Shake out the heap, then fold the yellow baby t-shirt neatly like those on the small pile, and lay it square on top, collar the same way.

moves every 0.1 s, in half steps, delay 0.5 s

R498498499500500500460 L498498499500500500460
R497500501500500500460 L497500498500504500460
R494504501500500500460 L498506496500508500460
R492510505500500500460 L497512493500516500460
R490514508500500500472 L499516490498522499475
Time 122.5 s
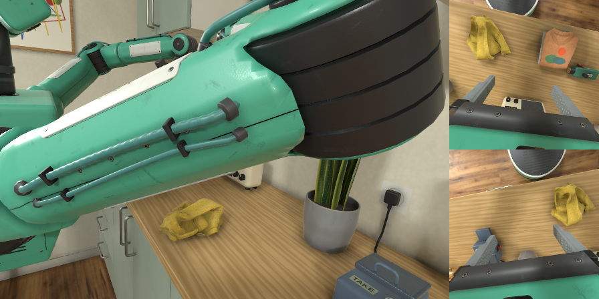C514 R505535386500600500445500584110e515495294 L462528485500600500445500584110e375489514

R489518510 L500520488497528501500
R486522510 L499524487497532501500
R485524512 L500526486497536501500
R485522512 L500528486498536499500e510516506
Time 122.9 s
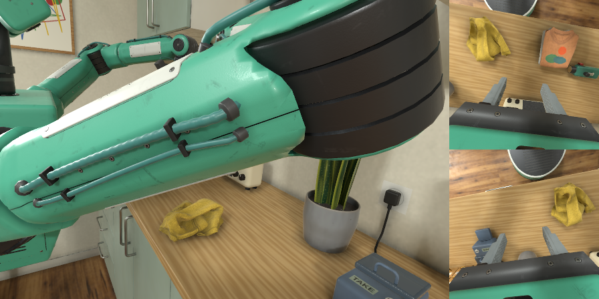C514 R505536386500600499445500584060e515495295 L462529485500600500449500586057e375489514

R487522513 L500528486498536499500e508514505
R485524512 L497528486496536500500e510516506
R485524512 L498526485496536500500
R487524513 L500526486497536498500
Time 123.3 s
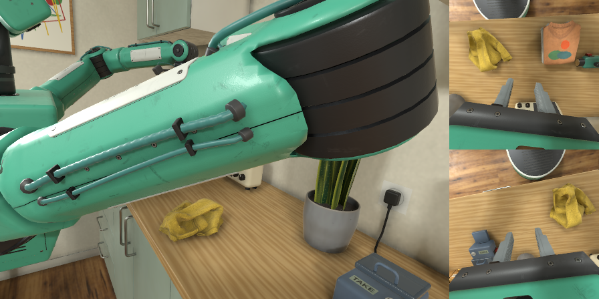C514 R503540388500600499445500584042e516496297 L463534483499600498468501595042e376493516

R487524513 L498528485498538499500
R485524512 L499526487498536499500
R486522510 L500526486497536498500
R485522512e504500517 L500526486497536498500
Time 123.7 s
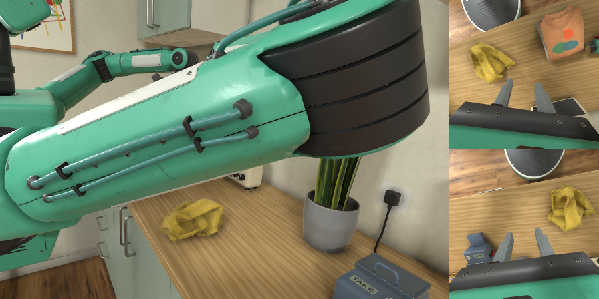C514 R500546391500600499445500584042e518496300 L463540480499600496495504600042e378496517

R485524512e503500518 L498526485497536498500
R485524512 L498526485497536498500
R487524513 L499528487497536498500e513514501
R487522513 L500528486497536498500
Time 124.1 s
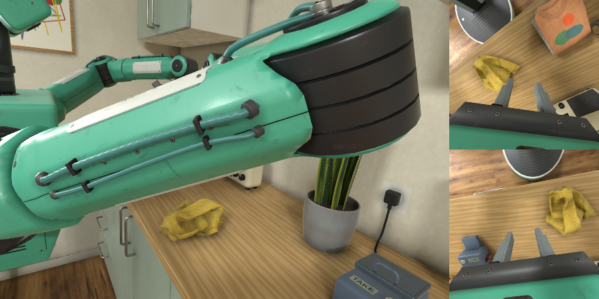C514 R497551394500600499445500584042e519497303 L463546477499600495521505598042e380500519

R485522512 L500526486497536498500
R486524510 L500526486497536498500
R488524511 L500528486497536498500
R487524513 L500528486497536498500
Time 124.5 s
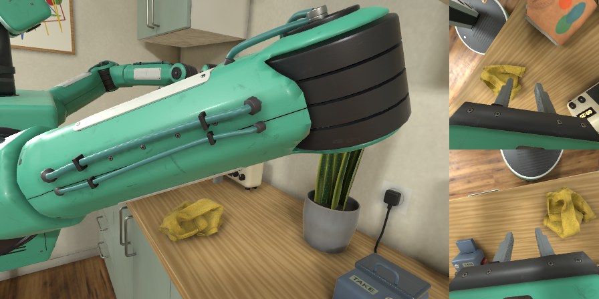C514 R495556397500600499445500584042e520498307 L463552474498600493547507588042e381505520

R485522512 L498526485498536496500
R485524512 L498526485496536495500e508516503
R485524512 L500526486495536497500
R486522510 L500526486497536498500
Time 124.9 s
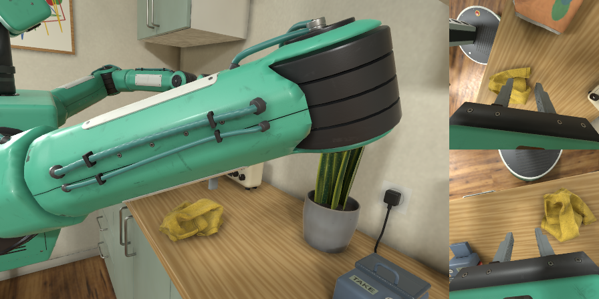C514 R492562400500600499445500584042e521499311 L464558472497600491568509572042e383508521

R488522511 L500528486498536496500
R487524513e502502523 L500526486496534495500
R485524512 L500526486496536495500
R485522512 L499526487496536495500
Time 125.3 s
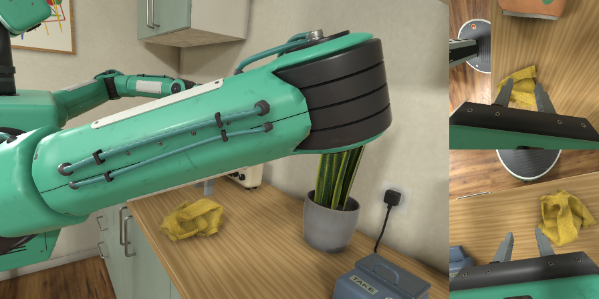C514 R490567403500600499445500584042e522500316 L464564469497599489585508552042e385512522

R485524512 L498528485496536495500e512518500
R488524511501500498500 L500526486496534495500e513514499
R488524511 L500526486496536495500
R485524512 L500526486496536495500
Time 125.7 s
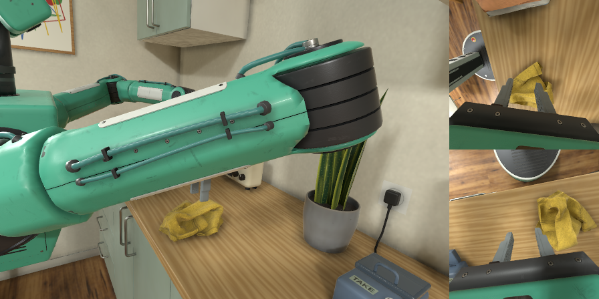C514 R487572406500600499445500584042e523501320 L464570466496599487596507527042e387516523

R485522512 L500526486496534495500
R489518510 L499522487498530496500
R491514506 L498518489498524496500
R492510505 L498512492498516496500
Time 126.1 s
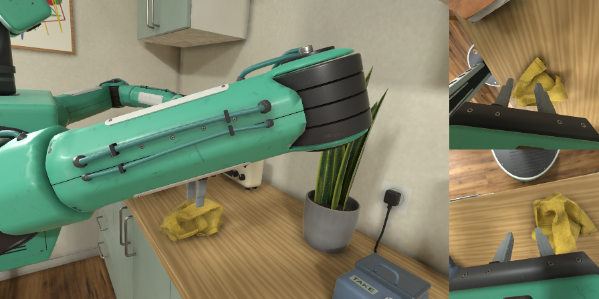C514 R484577408500600500445500584042e523502326 L464576463496599485600504501042e389520523

R496506502 L499506494498510499500
L499502497500504500500
hold
hold
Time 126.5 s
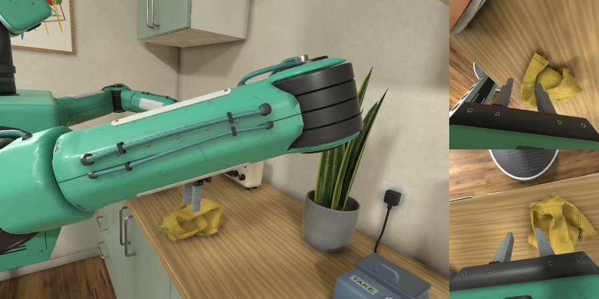C514 R482582411500600500445500584042e524504330 L464582461495599484597501477042e391525523

hold
hold
hold
R497496498 L497496498
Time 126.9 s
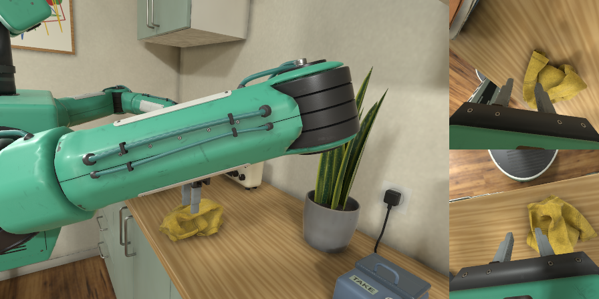C514 R482584412500600500445500584042e524505332 L465583460495598483596500471042e391526523

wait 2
L499498497
hold
R498500499500500500490 L499500497500500500492
R498506503 L500506493
R497514508 L504512486501502498500
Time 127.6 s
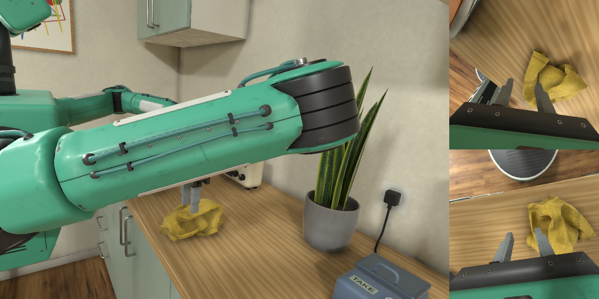C514 R481583412500600500445500584042e524505332 L464583460495599484596500471042e391526523

R498522515 L507522481503504499500
R497530519 L508530477503504499500e531508489
R494540520 L509540475504502498500e531510489
R495544518502500501500 L509544475504502498500e531512489
R495548511 L504548479
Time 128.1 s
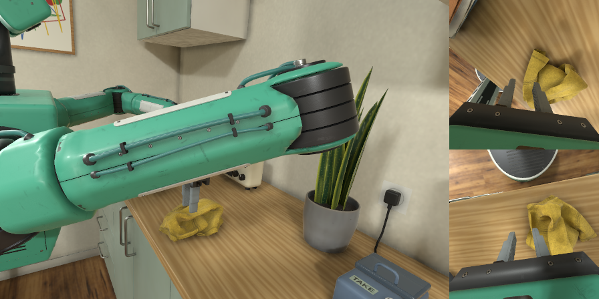C514 R481584412500600500445500584032e524505333 L465584459495598483596500471034e391526523

R498548506e503524521 L501546487
R498544503 L500546493
R497538501 L499538494
R497530498 L498530496
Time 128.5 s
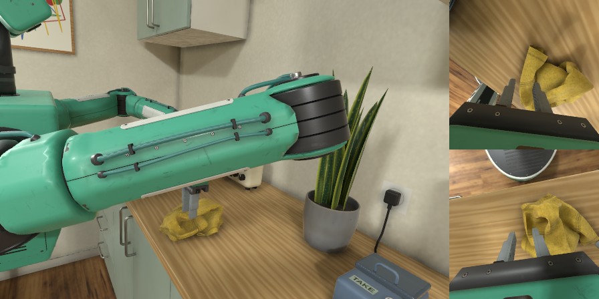C514 R480592416500600500445500584032e524509338 L467591455496599486595500469034e397528521

R498520499 L499520497
R498508499
R498502499 L498502499
L498498499
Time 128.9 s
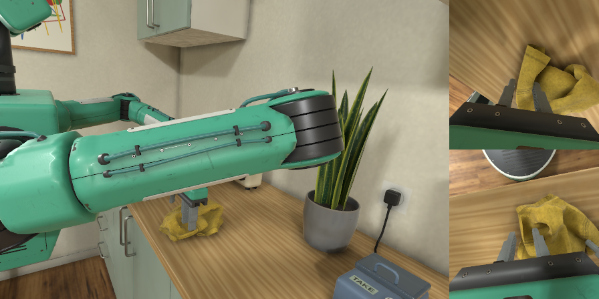C514 R480601418500600500445500584032e525513342 L467602452495599486595500468034e400532520

hold
hold
R498500499 L498500499
R498502499 L499502497
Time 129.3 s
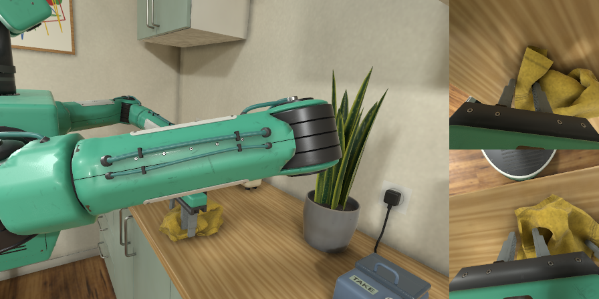C514 R480605418500600500445500584032e526516344 L467605452496599486595500468034e401535520

R499504497 L499504497
R499504497 L499504497
R498504499 L497504498
R498504499 L497504498
L498504499
R499502497 L499504497
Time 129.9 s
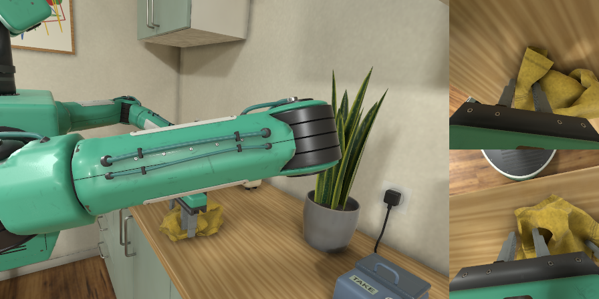C514 R480606418500600500445500584032e526517344 L467606452496599486595500468034e401535520

R498504499
R498504499
R500504500
hold
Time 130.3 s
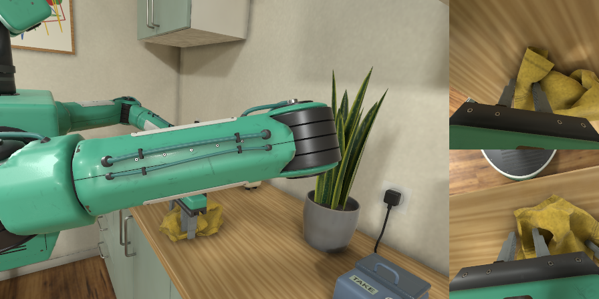C514 R480607418500600500445500584032e526517344 L467607452496599486595500468034e401536520

R499504497
hold
hold
hold
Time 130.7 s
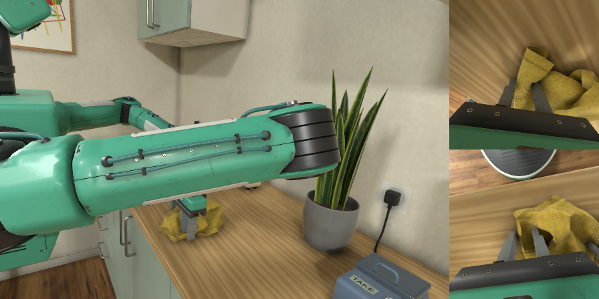C514 R480608418500600500445500584032e526518344 L467607452496599487595499469033e401536520

hold
R499502497498500499495 L498504499500502500494
hold
hold
R499504497500500500497
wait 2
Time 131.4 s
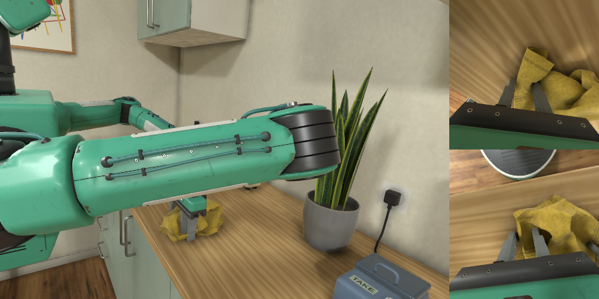C514 R480608418500600501445499583032e526519344 L467607452496599487595499469034e401536520

R499502497498500499497 L497504498501500503494
R499504497498500499497
hold
R499502497
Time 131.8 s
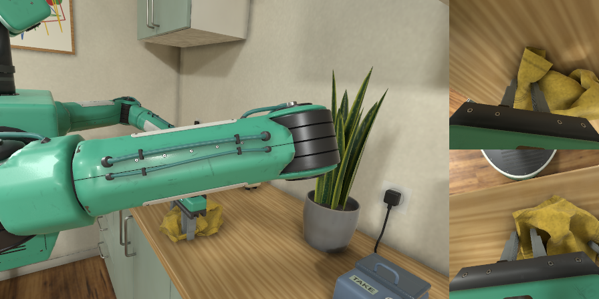C514 R480608418500600501445499583024e526519344 L468607452497599487595499468028e401536520

R499502497500500500493 L498504499500500500494
R499504497
hold
hold
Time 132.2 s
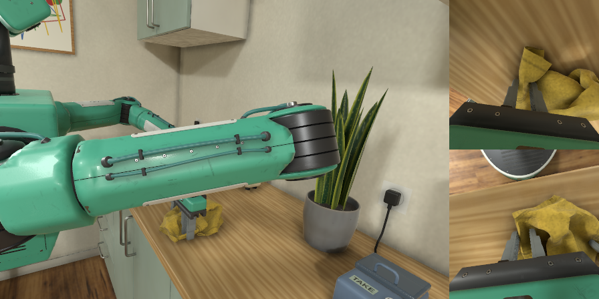C514 R480608418500600501445499583022e526519344 L467607452496599487595499468022e401536520

R499502497497500501495 L497502498501500503494
L497504498
R499504497498500499497 L498504499499498502497
hold
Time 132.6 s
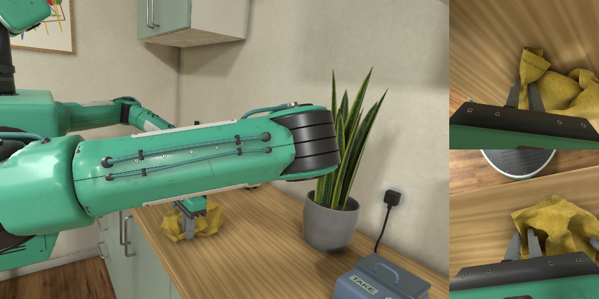C514 R480608418500600501445499583015e526519344 L468607452497599487595499468016e401536520

R499504497500500500495 L497504498500500500500
hold
hold
R499502497
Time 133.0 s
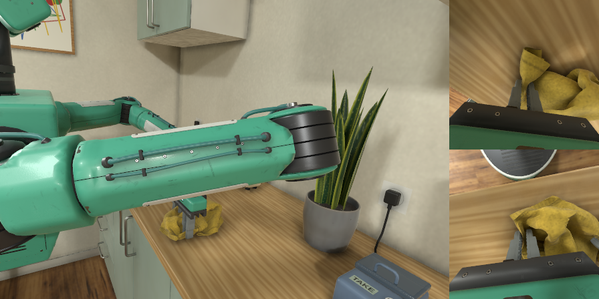C514 R480608418499600500445499583004e526519344 L467607452496599487595500468007e401536520

hold
R499504497 L498504499
hold
hold
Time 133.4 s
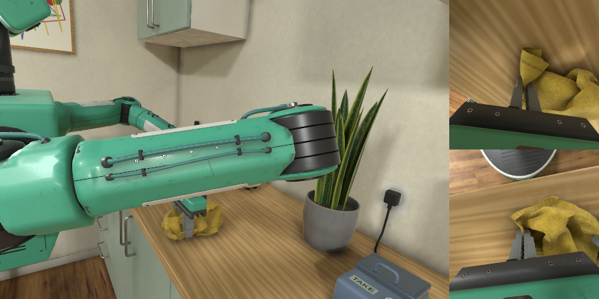C514 R480608418499600501445499583002e526519344 L467607452496599487595499468007e401536520

hold
hold
hold
hold
hold
hold
R499502497
hold
R499504497
hold
hold
hold
hold
hold
hold
hold
hold
R499502497
hold
R499504497
hold
hold
hold
hold
hold
hold
hold
hold
hold
R499502497
hold
R499504497
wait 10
R499502497
hold
R499504497
hold
hold
R499492497498504499500 L497494501501498503500
R500478496498508499500 L497482501501494503500
R502462497498512499500 L497466501502492501500
R502448497500516500500 L497452501502488501500
R503442495500520500500 L497444501502486504495
R504440493500522500500 L497442501502484504500
R506442494500524500500 L499442502502482504500
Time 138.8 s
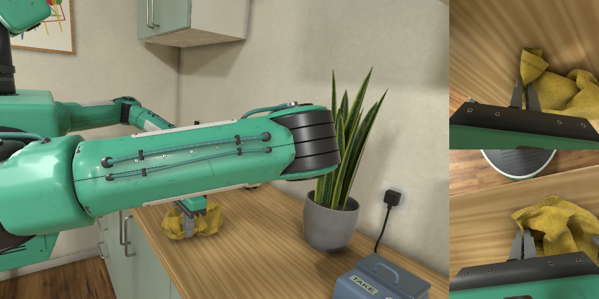C514 R480607418500600500446500584002e526518344 L467606452495599487595500469007e401536520

R507442497501526498500e491464485 L498444503502482504500e498466496
R507442497498526499500 L498444503503482502500
R506442494498526499500 L496446502503480502500
R506444494500528500500 L497446501503480502500
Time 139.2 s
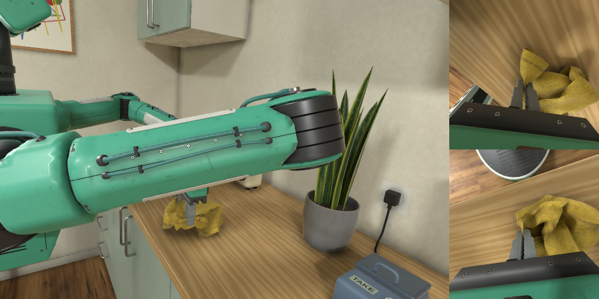C514 R481597417500600500457500590002e525513341 L467596453495599487597502478005e400532520

R508444495500528500500 L499446502503480502500
R507446497500528500500 L499448502503480502500
R507448497500528500500e488470485 L496450502503480502500e498468496
R507450497500530500500 L496450502504480500500e498466492
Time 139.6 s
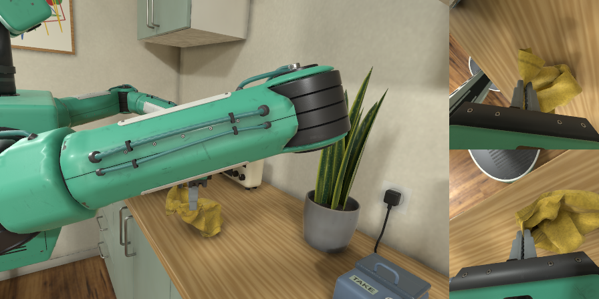C514 R483585417500600499474501597002e523506337 L467584453495599489599504491005e399525520

R508450495500530500500 L496452502506480502500e497470493
R509454496501530498500 L497456501504480500500e500476493
R509456496501530498500 L499456502504480500500e497474493
R508458498500530500500 L499458502504480500500
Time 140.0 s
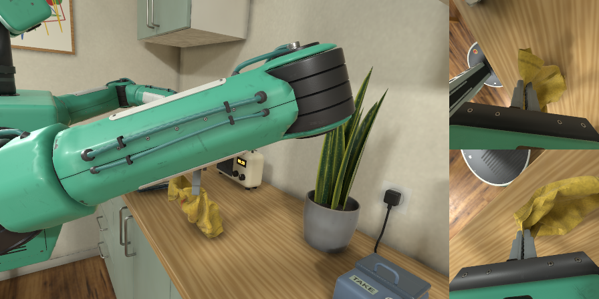C514 R485573416500600499495501600002e522500334 L467574454495599490600506505005e398519519

R508460498500532500500 L499462502506478499500
R510464499500534500500 L499464502506478499500
R508466498500534500500 L496466502506478499500
R509468496500534500500 L496468502506478499500
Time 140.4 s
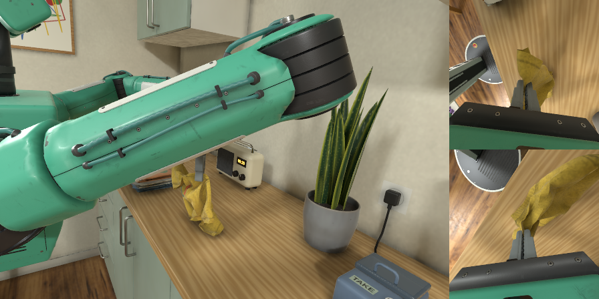C514 R487563416501600499517500599002e519494330 L466564455496600493598506520005e397512518

R509472496500534500500 L497470501506476499500
R510478499501530498500 L497476501504478498500
R507482500501526498500e492484497 L497480501504482498500
R506486499500522500500e493486500 L497486501504486498500
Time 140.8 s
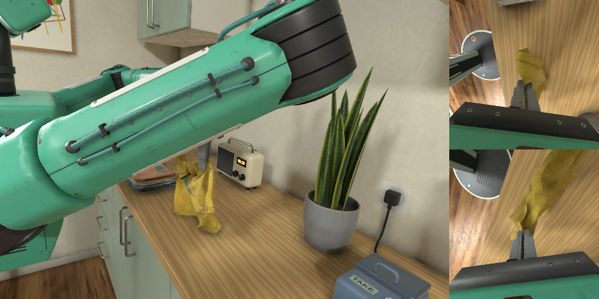C514 R489556416500600499539501592002e517489328 L466556455497600496593504535004e396507517

R503490499500516500500 L498492499503490499500
R501496498 L498496499
hold
hold
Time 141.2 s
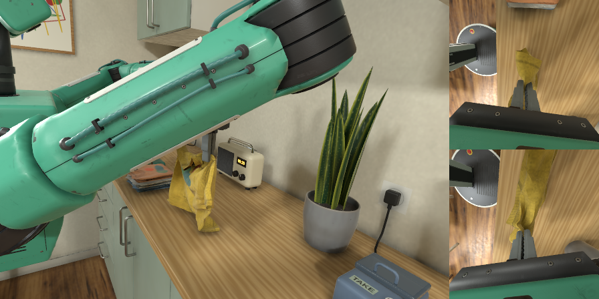C514 R491550416501600500560500580002e515486326 L466551456499600499587502550004e395503516

hold
hold
hold
hold
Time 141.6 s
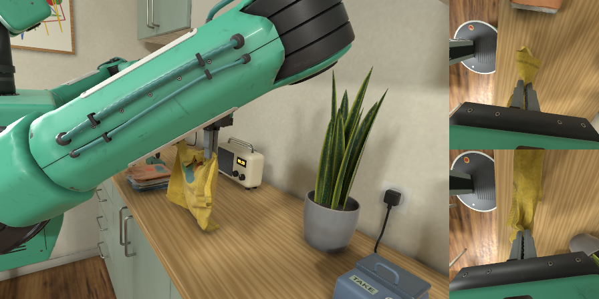C514 R492549416500600499567500574002e514484326 L466549456499600500584501555004e394501515

hold
hold
hold
hold
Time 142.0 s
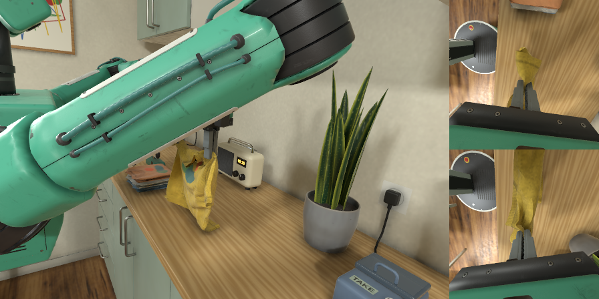C514 R492549416500600499567500574002e514484326 L466549456499600500584501555004e394501515

hold
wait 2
L498496499
R498492499 L498490499e499488497
R498480499e501484503 L498480499e499478497
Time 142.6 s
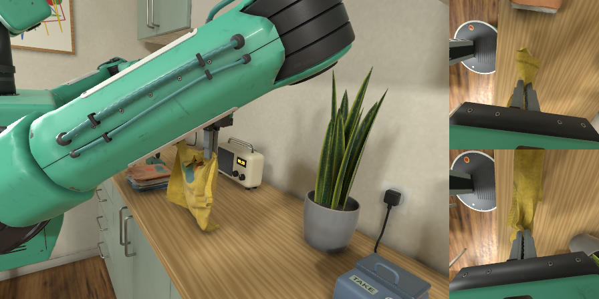C514 R492549416500600499567500575002e514484326 L466549456499600500584501555004e394501515

R498464499e501470503 L497466498e503468499
R498454496e502460501 L497454498e503462499
R498446496e500456500 L497446498e503456499
R498446499e499456502 L499446497e503456499
R498452499e501460503 L499452497e503458499
R498458499e502462504 L498458499e503460499
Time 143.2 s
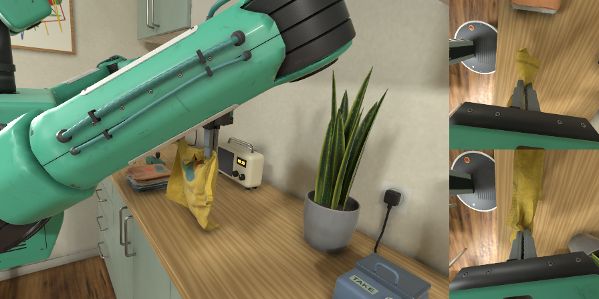C514 R492547416500600499567500575002e514482326 L466547456499600500584501555004e394498515

R498456499e502460504 L498458499e502460501
R498456499e501458503 L498456499e502458501
R498456499e501460503 L498456499e503460499
R498460499e502462504 L498460499e503462499
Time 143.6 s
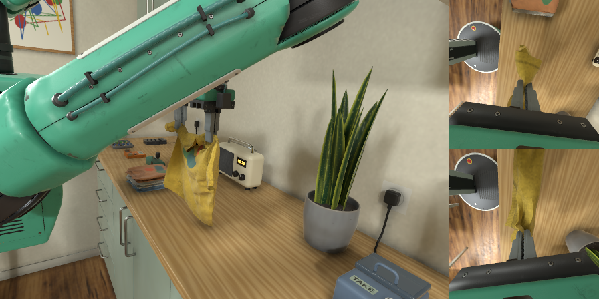C514 R492537416500600500567500575002e513473325 L466537456499600500584501555004e394489515

R498458499e502462504 L498458499e503462499
R499458497e502462501 L498458499e503462499
R498460496e502462501 L498458496e503464499
R497460498e502462504 L498460496e503462499
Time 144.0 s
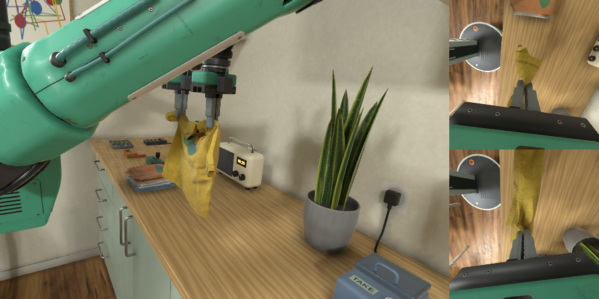C514 R492528416500600499567500575002e513464325 L466528456499600500584501555004e394480515

R498462499e502462504 L498462499e502462501
R498470499e504466505 L498472499e503466502
Re505482503 L498486499
hold
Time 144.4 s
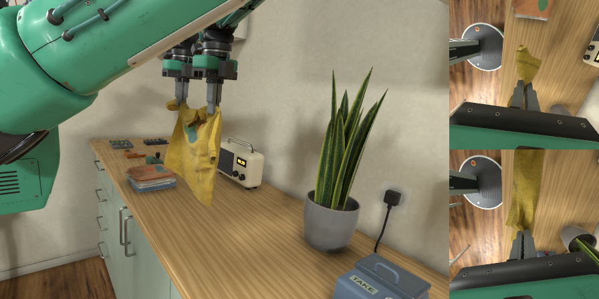C514 R492519416500600499567500575002e513456325 L466519456499600500584501555004e394472515

hold
hold
hold
hold
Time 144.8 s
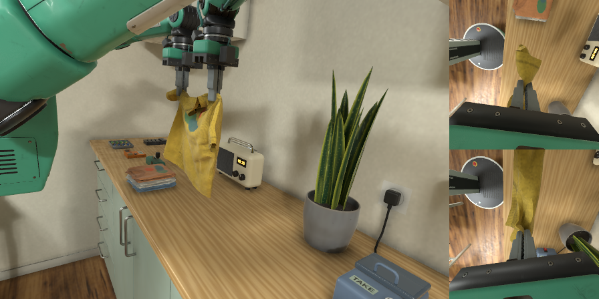C514 R492512416500600499567500575002e514447326 L466512456499600500584501555004e394463515

L497496498
hold
hold
hold
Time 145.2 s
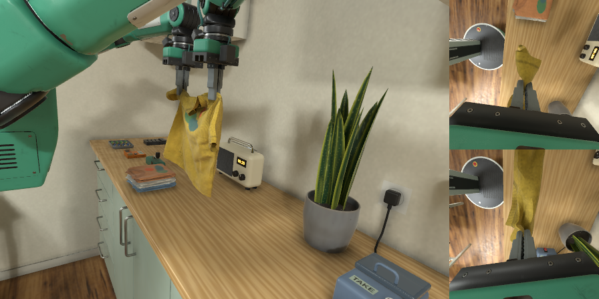C514 R492512416500600499567500575002e514447326 L466512456499600500584501555004e394463515

hold
hold
hold
R502496494 L496498502
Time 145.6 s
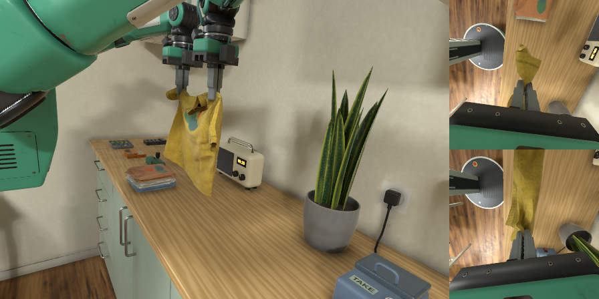C514 R492512416500600499567500575002e514447326 L466512456499600500584501555004e394463515

R510486492 L498486511
R539426513 L528426530
R565370536e481472523 L560370543e524458470
R547396530 L549398531
R508472505 L508472505
R443574464 L443574464
